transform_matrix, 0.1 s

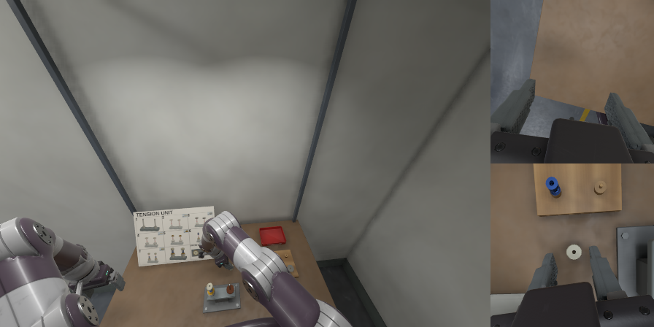R 452 -34 73, -1 -37 -93, -100 0 0, 44. L 380 429 237, 0 0 -100, 0 -100 0, 94. Base. Camera 30 -17 962, 81 -19 -56, -23 -97 0
right matrix: -0.002 -1.000 -0.005 0.452 -0.929 0.004 -0.371 -0.034 0.371 0.004 -0.929 0.073; gripper: 0.044
left matrix: 1.000 0.000 -0.002 0.380 0.000 -1.000 -0.002 0.429 -0.002 0.002 -1.000 0.237; gripper: 0.094
base: 0.000 0.000 0.000

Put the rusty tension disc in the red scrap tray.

right matrix: 0.158 -0.987 -0.012 0.441 -0.931 -0.145 -0.334 -0.032 0.328 0.064 -0.942 0.106
left matrix: 1.000 0.000 -0.003 0.380 0.000 -1.000 -0.002 0.429 -0.003 0.002 -1.000 0.237
